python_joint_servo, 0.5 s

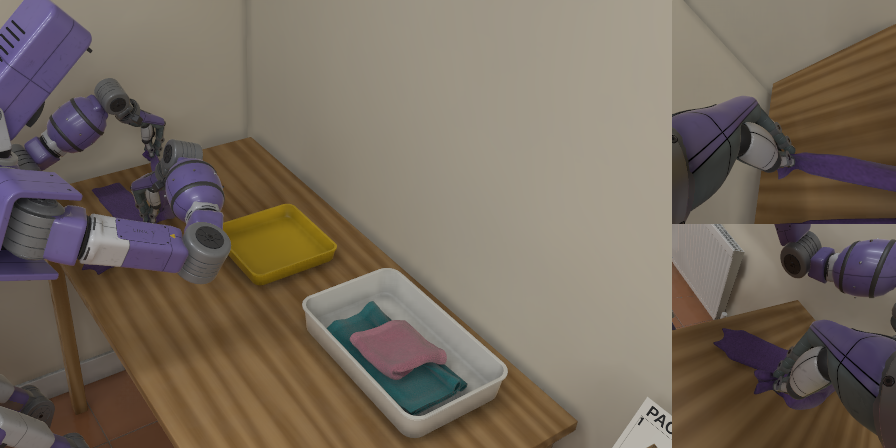R joints 93 28 -68 102 92 -73 -38, 431 30 920, 1 0 -100, -25 97 0, 0, tips 15 38 125, 21 52 126, 2 51 126, -13 48 122. L joints 66 30 -14 95 23 -90 23, 612 284 920, 1 0 -100, -98 -18 -1, 0, tips 15 -40 125, 22 -52 126, 5 -50 125, -13 -47 122. Torso joints 410. Base. Camera -404 -1393 2022, 59 57 -57, 72 -69 5
right.servo_j([1.615, 0.495, -1.184, 1.783, 1.601, -1.276, -0.668])
right.gripper.move(0.000)
right.move_thumb(0.015, 0.038, 0.125)
right.move_index(0.021, 0.052, 0.126)
right.move_middle(0.002, 0.051, 0.126)
right.move_ring(-0.013, 0.048, 0.122)
left.servo_j([1.147, 0.515, -0.248, 1.660, 0.395, -1.572, 0.408])
left.gripper.move(0.000)
left.move_thumb(0.015, -0.040, 0.125)
left.move_index(0.022, -0.052, 0.126)
left.move_middle(0.005, -0.050, 0.125)
left.move_ring(-0.013, -0.047, 0.122)
torso.move(0.410)
base.move(0.000, 0.000, 0.000)

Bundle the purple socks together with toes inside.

right.servo_j([1.617, 0.510, -1.178, 1.798, 1.624, -1.298, -0.675])
right.move_thumb(0.021, 0.078, 0.102)
right.move_index(0.018, 0.027, 0.113)
right.move_middle(0.005, 0.040, 0.119)
right.move_ring(-0.013, 0.047, 0.122)
left.servo_j([1.134, 0.516, -0.244, 1.703, 0.391, -1.611, 0.433])
left.move_thumb(0.020, -0.081, 0.102)
left.move_index(0.018, -0.028, 0.114)
left.move_middle(0.005, -0.040, 0.118)
left.move_ring(-0.013, -0.048, 0.122)
